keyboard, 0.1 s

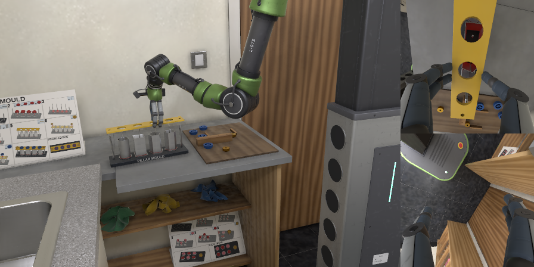R 558 480 1107, -20 95 23, -74 -30 60, 126, tips 0 -75 146, 12 74 147, -12 74 147. L -204 372 1242, -7 100 -4, -34 1 94, 50, tips 0 34 145, 12 -33 147, -12 -34 146. Base. Camera 1384, -2 33 94, 100 6 0

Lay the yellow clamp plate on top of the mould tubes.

L> s1 x15
